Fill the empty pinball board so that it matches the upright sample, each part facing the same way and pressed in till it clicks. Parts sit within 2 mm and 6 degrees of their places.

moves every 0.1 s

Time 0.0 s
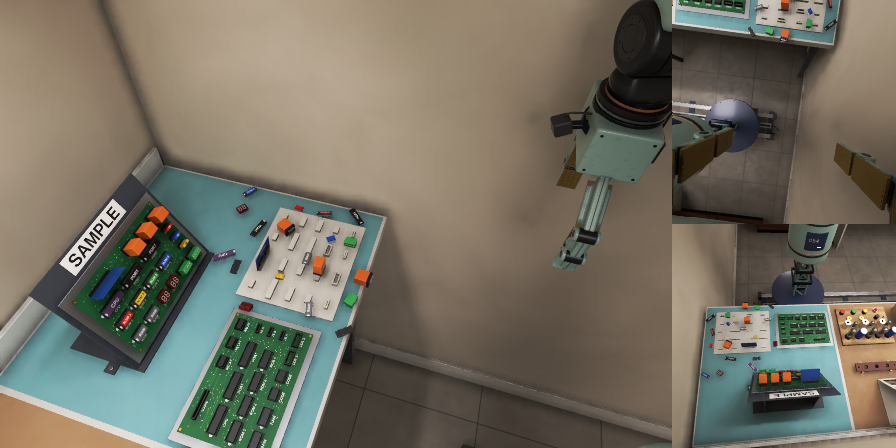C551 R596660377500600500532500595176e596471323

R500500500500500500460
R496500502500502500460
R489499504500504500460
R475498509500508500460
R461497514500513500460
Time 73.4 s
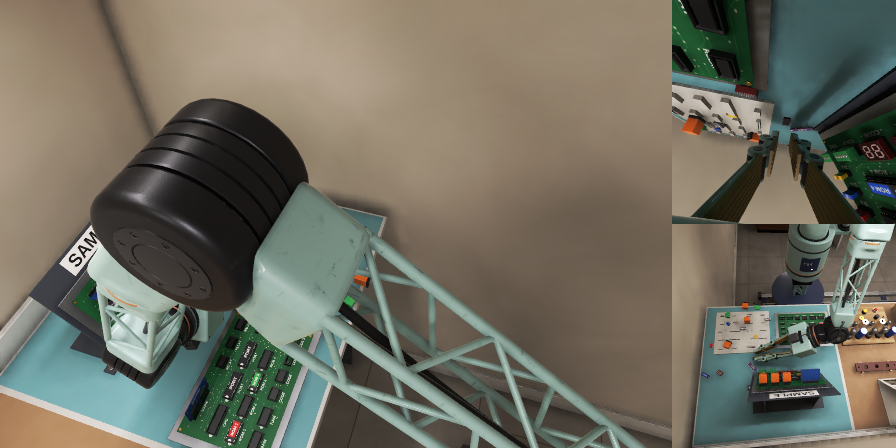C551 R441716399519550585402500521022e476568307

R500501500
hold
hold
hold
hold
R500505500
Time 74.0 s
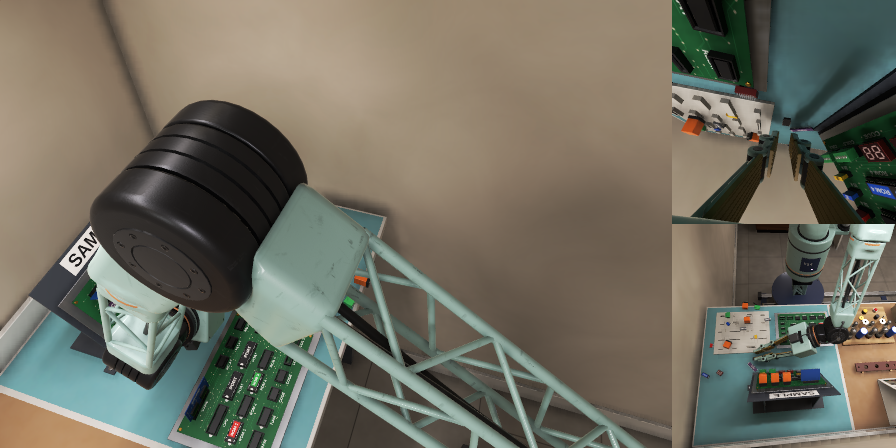C551 R441716399519550585402500521022e475568307

R499511500
R499514501
R500512500
R500509500
hold
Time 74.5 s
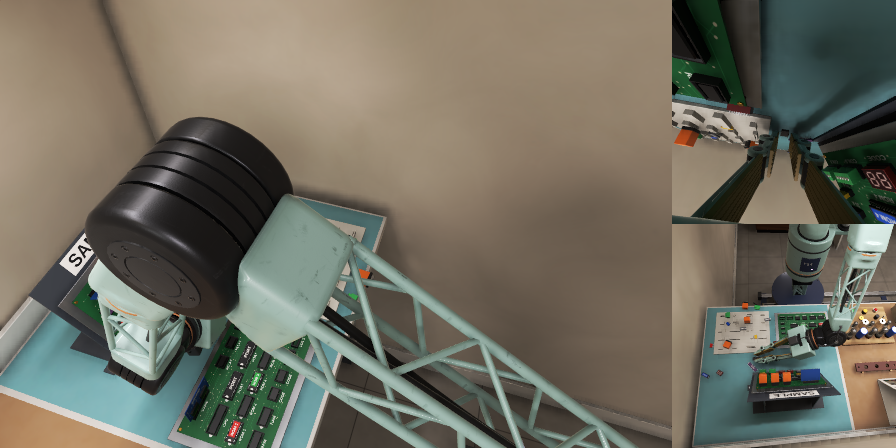C551 R441722399519550585402500522022e472573308

R500501500
R500500500500500500491
hold
hold
hold
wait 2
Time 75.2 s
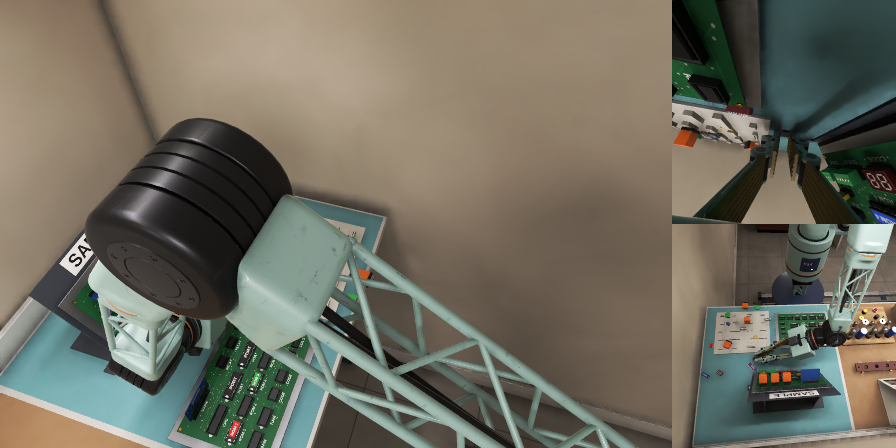C551 R441722399519550585402500521015e472573308

R500494500500500501500
R500488499500501502500
R499483497500505507500
R498483494501509513500
R497487491502513521500
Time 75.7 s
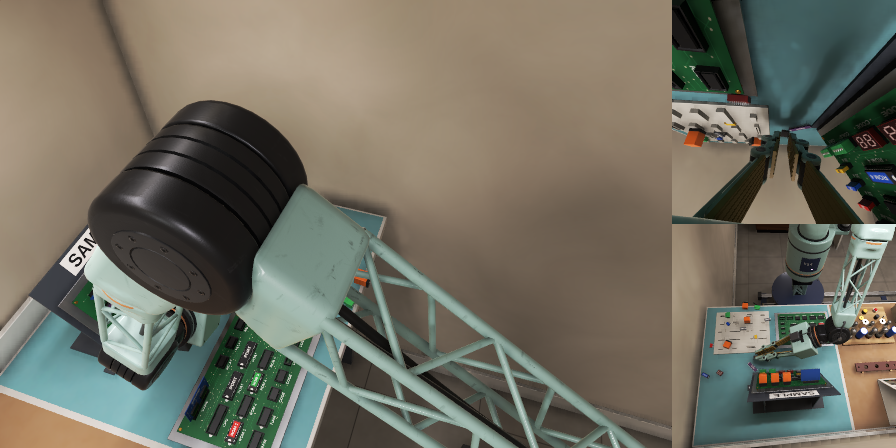C551 R440715397519551584406485530015e475568306

R495494489503517527500
R495499488504520529500
R495499487504521530500
R495499487504521530500
R494500487503521530500
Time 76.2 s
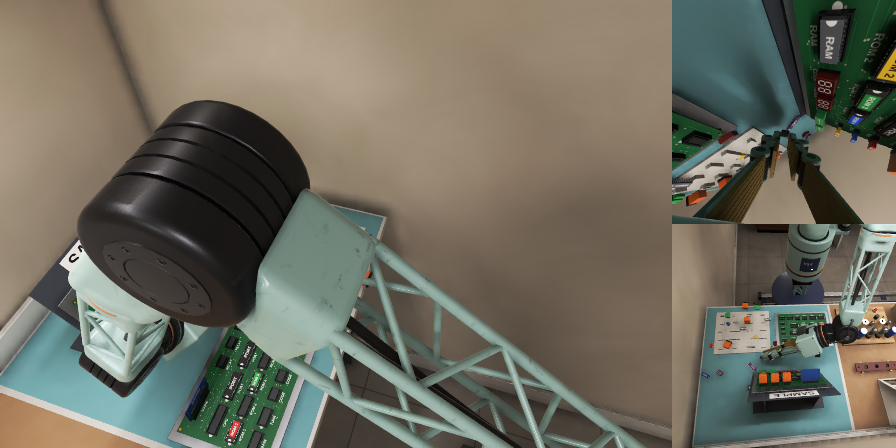C551 R437714391520555581445438556015e476565302

R494500487503522529500
R495499487504522529500
R495500487504522529500
R495500487504522529500
R495500487503523528500
